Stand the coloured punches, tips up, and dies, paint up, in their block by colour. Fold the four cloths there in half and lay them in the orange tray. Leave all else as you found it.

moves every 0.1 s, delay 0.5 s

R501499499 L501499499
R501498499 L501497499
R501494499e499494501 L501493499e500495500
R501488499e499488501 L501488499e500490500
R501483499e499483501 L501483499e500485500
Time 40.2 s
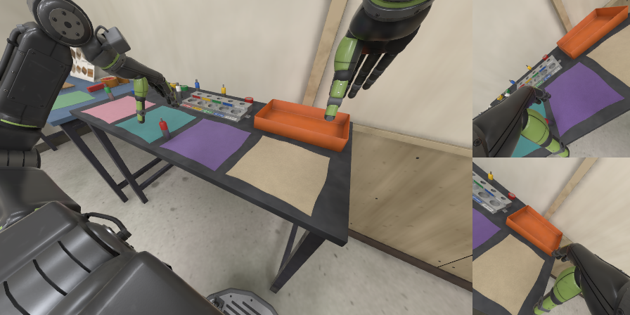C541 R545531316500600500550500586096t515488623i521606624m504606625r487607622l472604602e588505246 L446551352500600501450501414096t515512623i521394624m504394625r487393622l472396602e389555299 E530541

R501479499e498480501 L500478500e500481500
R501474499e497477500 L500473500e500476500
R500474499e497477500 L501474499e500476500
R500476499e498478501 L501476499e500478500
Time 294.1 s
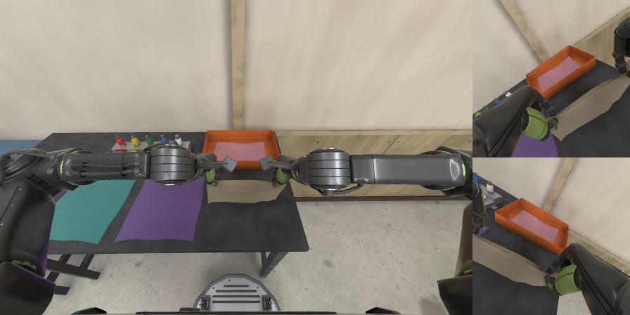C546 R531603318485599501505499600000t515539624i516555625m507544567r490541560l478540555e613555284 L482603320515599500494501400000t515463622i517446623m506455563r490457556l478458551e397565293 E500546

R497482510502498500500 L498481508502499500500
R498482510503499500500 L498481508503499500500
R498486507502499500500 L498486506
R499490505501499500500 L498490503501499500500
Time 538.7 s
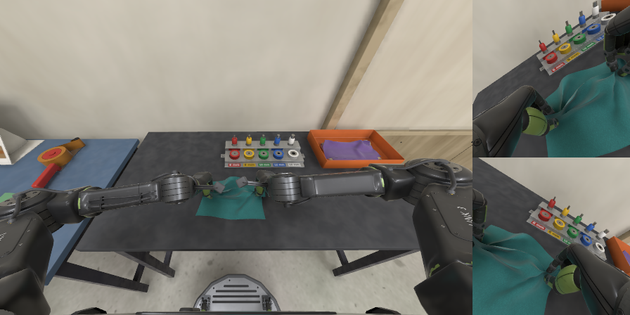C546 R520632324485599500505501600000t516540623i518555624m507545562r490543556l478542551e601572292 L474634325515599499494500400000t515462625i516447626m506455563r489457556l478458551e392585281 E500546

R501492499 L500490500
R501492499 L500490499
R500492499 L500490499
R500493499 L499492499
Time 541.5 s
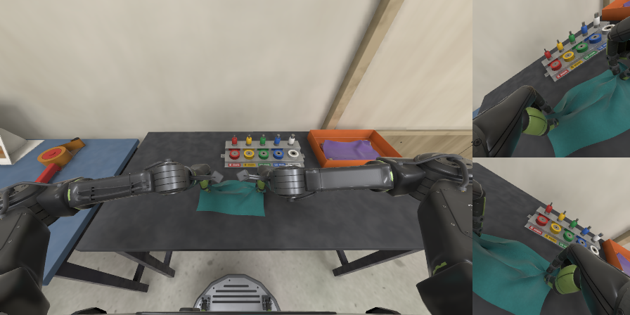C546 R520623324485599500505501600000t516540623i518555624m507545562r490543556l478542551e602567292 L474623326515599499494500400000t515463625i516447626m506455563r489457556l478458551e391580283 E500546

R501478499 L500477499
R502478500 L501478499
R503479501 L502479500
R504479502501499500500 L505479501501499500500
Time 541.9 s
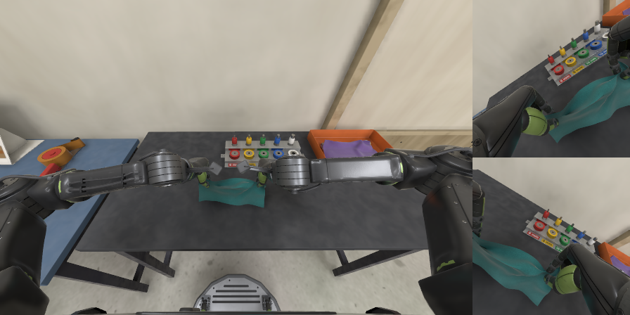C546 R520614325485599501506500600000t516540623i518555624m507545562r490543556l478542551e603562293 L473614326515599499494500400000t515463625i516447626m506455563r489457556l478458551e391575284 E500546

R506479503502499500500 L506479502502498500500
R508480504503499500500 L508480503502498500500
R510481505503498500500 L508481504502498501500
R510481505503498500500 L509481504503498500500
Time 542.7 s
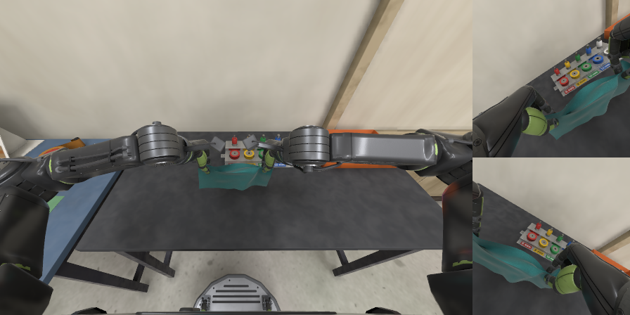C546 R524597327485599504503497600000t516540623i518555624m507545562r490543556l478542551e607553290 L477597327515599502497503400000t515463625i516448626m506455563r489457556l478458551e396568291 E500546

R505490503501499500500 L505489502
R502494501 L502494501501499500500
hold
hold
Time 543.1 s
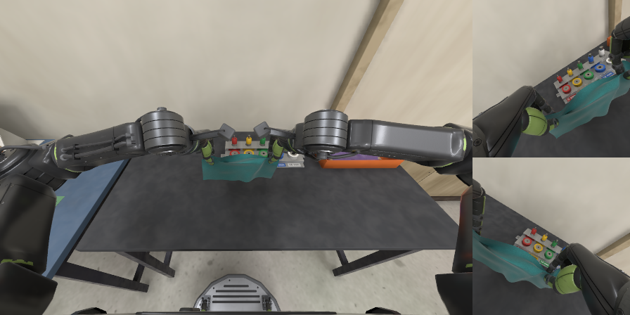C546 R528589330485599507501493600000t516540623i518555624m507545562r490543556l478542551e610551286 L481589330515599506499507400000t515463625i516447626m506455563r489457556l478458551e400563295 E500546

hold
hold
hold
L499500498
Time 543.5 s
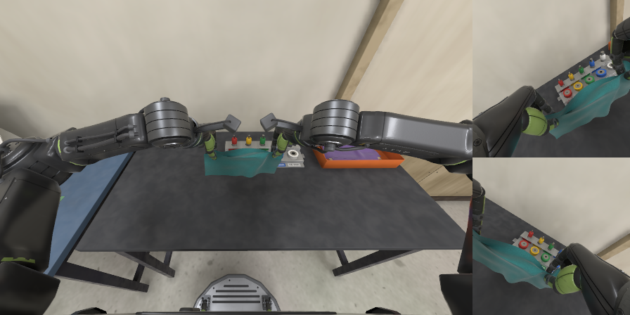C546 R530587331485599508500492600000t516540623i518555624m507545562r490543556l478542551e611550285 L482586331515599508500508400000t515463625i516447626m506455563r489457556l478458551e402562296 E500546

hold
hold
hold
hold
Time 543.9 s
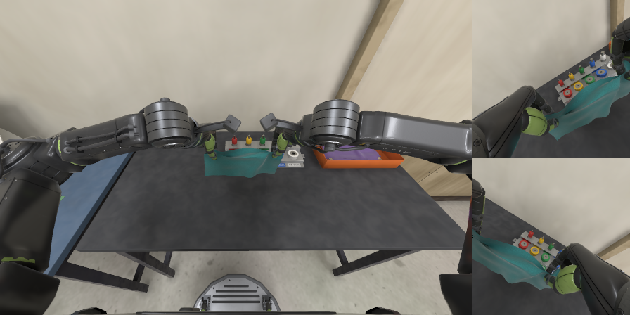C546 R530587331485599508500492600000t516540623i518555624m507545562r490543556l478542551e611550285 L482587331515599508500508400000t515463625i516447626m506455563r489457556l478458551e402562296 E500546

hold
hold
hold
hold
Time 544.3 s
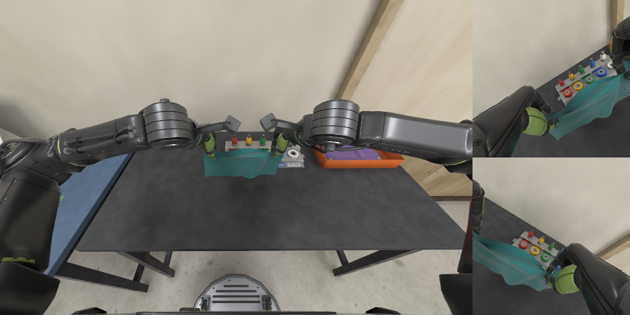C546 R530587331485599508500492600000t516540623i518555624m507545562r490543556l478542551e611550285 L482587330515599508500508400000t515463625i516447626m506455563r489457556l478458551e402562296 E500546

hold
B500497500
B500492500
B500485501
B500478501
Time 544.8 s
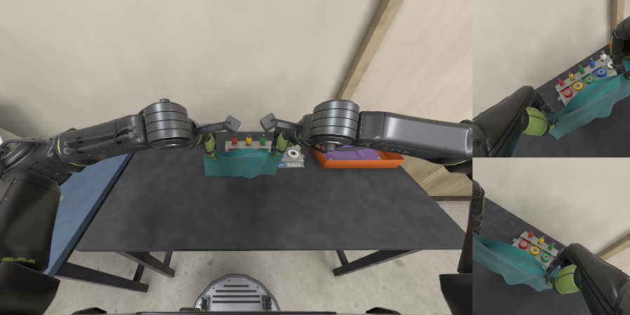C546 R530587331485599508500492600000t516540623i518555624m507545562r490543556l478542551e611550285 L482587330515599508500508400000t515463625i516447626m506455563r489457556l478458551e402562296 E500546

B500470501
L503498499 B500464500
B501459501
B501454501
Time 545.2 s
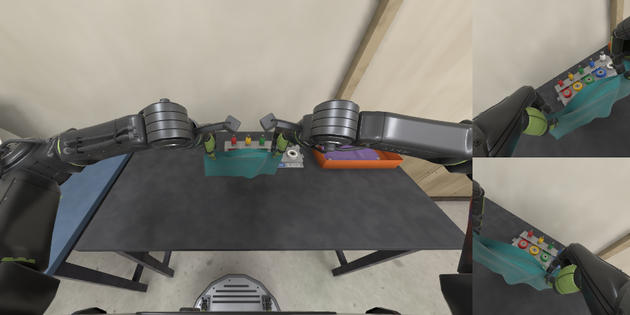C546 R530587331485599508500492600000t516540623i518555624m507545562r490543556l478542551e613550285 L482587330515599508500508400000t515463625i516447626m506455563r489457556l478458551e403562296 E500546

B500449501
B500444501
B500441502
B501438502
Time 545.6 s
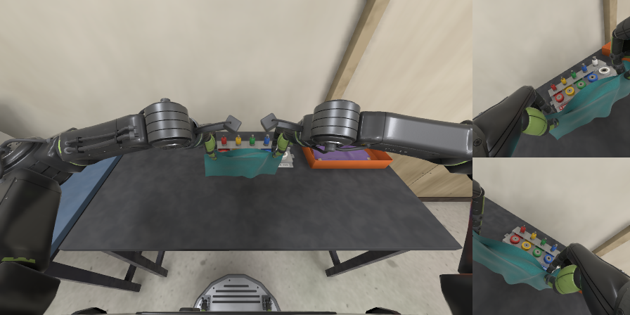C546 R530587331485599508500492600000t516540623i518555624m507545562r490543556l478542551e609550285 L482587331515599508500508400000t515463625i516447626m506455563r489457556l478458551e400562296 E500546

B501436502
B500434502
B500434502
B500434501
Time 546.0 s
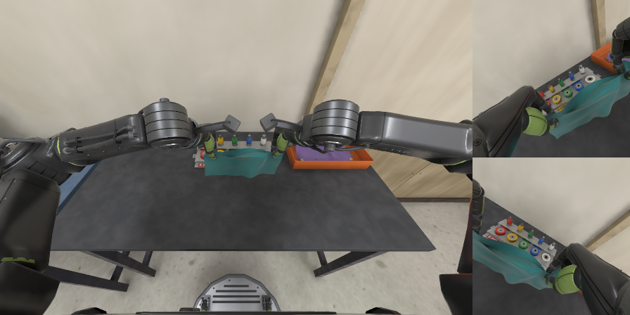C546 R530587331485599508500492600000t516540623i518555624m507545562r490543556l478542551e612550285 L482587330515599508500508400000t515463625i516447626m506455563r489457556l478458551e402562296 E500546

B500436501
B501437502
B501439502
B500443501
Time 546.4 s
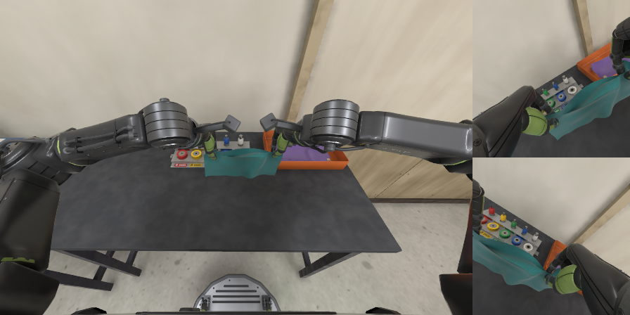C546 R530587331485599508500492600000t516540623i518555624m507545562r490543556l478542551e611550285 L482587330515599508500508400000t515463625i516447626m506455563r489457556l478458551e402562296 E500546

B500447501
B501451501
B501456501
B500462501
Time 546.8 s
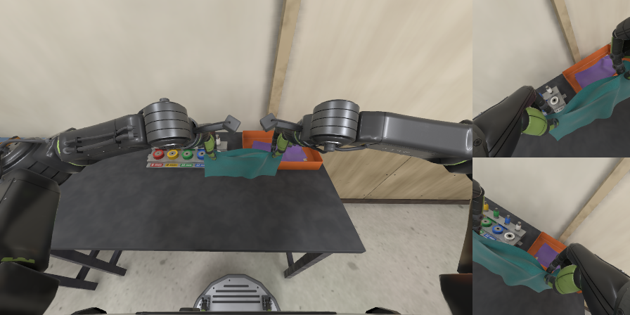C546 R529587331485599508500492600000t516540623i518555624m507545562r490543556l478542551e611550285 L482587331515599508500508400000t515463625i516447626m506455563r489457556l478458551e401562296 E500546

B500468501
B500474501
B500480501
B500488500
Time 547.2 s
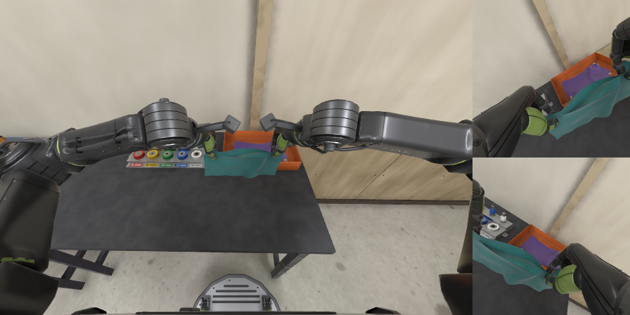C546 R529587331485599508500492600000t516540623i518555624m507545562r490543556l478542551e610550285 L481587330515599508500508400000t515463625i516447626m506455563r489457556l478458551e401562296 E500546

B500495500
hold
hold
hold
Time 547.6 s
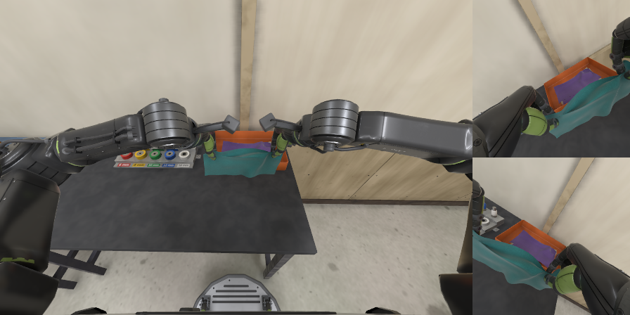C546 R529587331485599508500492600000t516540623i518555624m507545562r490543556l478542551e610550285 L481587330515599508500508400000t515463625i516447626m506455563r489457556l478458551e400562296 E500546

hold
hold
hold
hold
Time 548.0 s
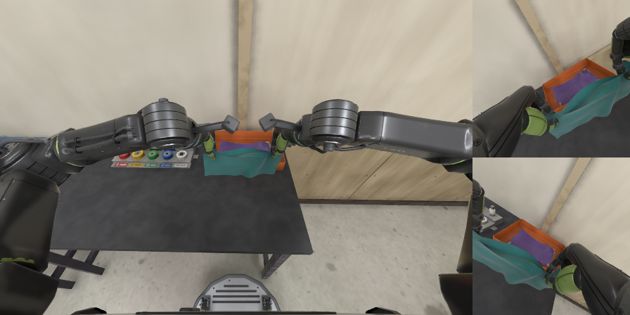C546 R529587331485599508500492600000t516540623i518555624m507545562r490543556l478542551e611550285 L482587330515599508500508400000t515463625i516447626m506455563r489457556l478458551e402562296 E500546

hold
R500499503 L500499503
R502499509501500500500 L501500509501500500500
R503500514502501500500 L503500514
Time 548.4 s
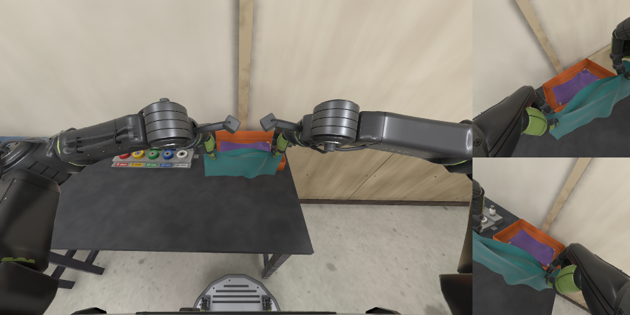C546 R529587331485599508500492600000t516540623i518555624m507545562r490543556l478542551e611550285 L482587330515599508500508400000t515463625i516447626m506455563r489457556l478458551e401562296 E500546

R503500517502501500500 L504500518502501500500
R503500518502500500500 L503500519
R503500519502500500500 L503501519502501500500
R503500518502501500500 L503500519
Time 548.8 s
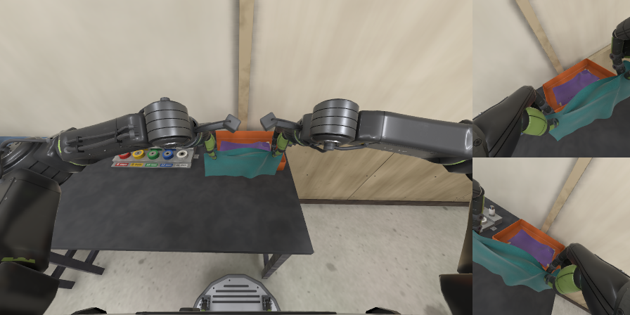C546 R530587333485599508500492600000t516540623i518555624m507545562r490543556l478542551e611550285 L482587333515599509500509400000t515463625i516448626m506455563r489457556l478458551e402562296 E500546

R503500518503501500500 L503500519502500499500
R503500518 L503500518503501499500
R502500519502501500500 L503501518
R502501518502501500500 L503501519502500500500
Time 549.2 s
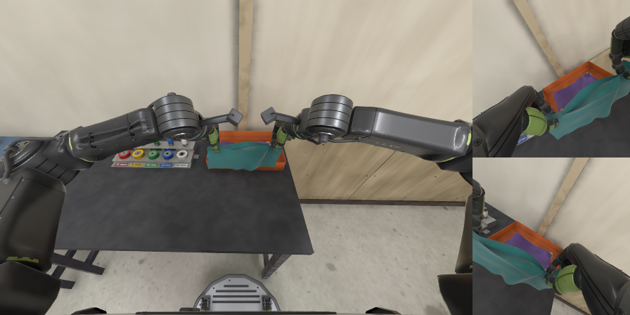C546 R531587341485598511501489599000t516540623i518555624m507545562r490543556l478542551e611551286 L484587341515598510499511401000t514463625i516448626m506455563r489457556l478458551e404563297 E500546

R502502518 L503502519
R502503518 L502503519e505499503
R501504518501500500500 L502503518
R501504518 L501503518
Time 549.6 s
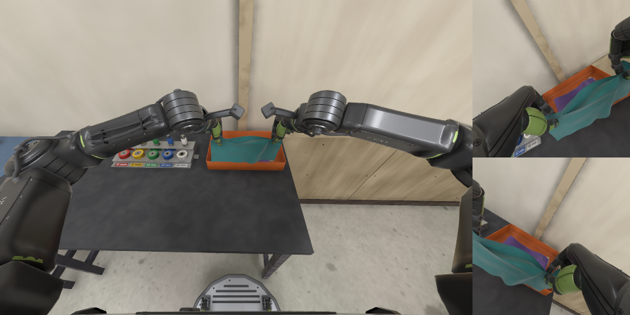C546 R533588350485598514502487599000t516540623i518555624m507545562r490543556l478542551e609552287 L485588350515598513498513401000t514463625i516448626m506455563r489457556l478458551e406564299 E500546

R501505517 L501505517
R500507514 L501507516
R500509512 L501509513
R500510510 L500511510
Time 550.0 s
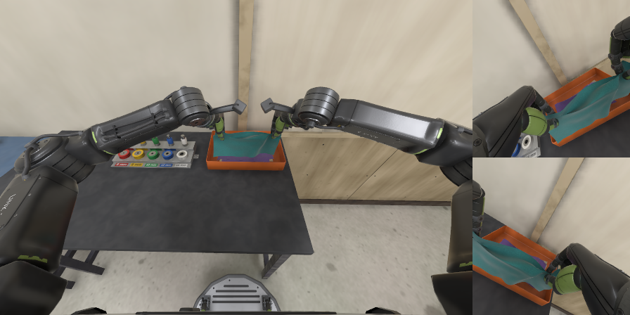C546 R534589358485598515502486599000t516540623i518555624m507545562r490543556l478542551e607553289 L486589358515598514498514401000t514463625i516448626m506455563r489457556l478458551e409564300 E500546

R500512507 L500513508
R500514504 L500515505
R500516502 L500516502
R500518501 L500518500
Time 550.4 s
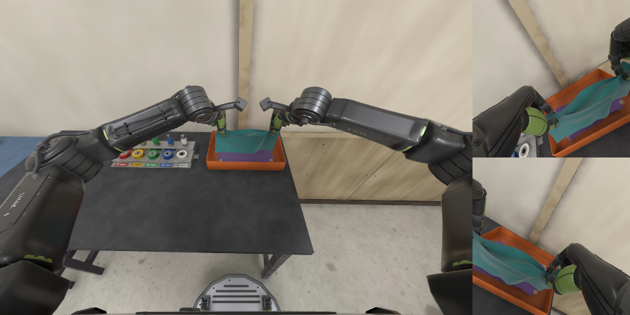C546 R534593365485598515502485599000t516540623i518555624m507545562r490543556l478542551e605555291 L487593366515598514498514401000t514463625i516448626m506455563r489457556l478458551e412566301 E500546

R500519499 L500518499
R499514499 L500514499
R499509498 L499510499
R499504499 L499504499
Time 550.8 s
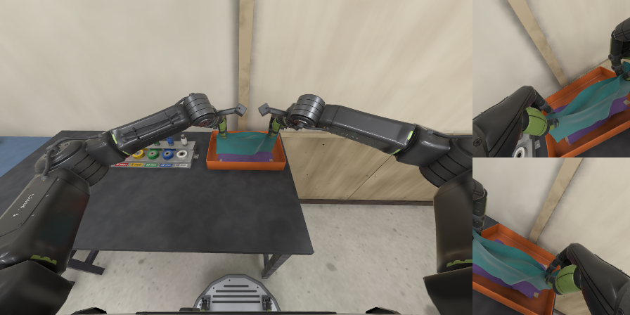C546 R534599368485598515502485599000t516540623i518555624m507545562r490543556l478542551e604558292 L487599369515598514498515401000t514463625i516448626m506455563r489457556l478458551e413569301 E500546

L499501499
hold
hold
hold
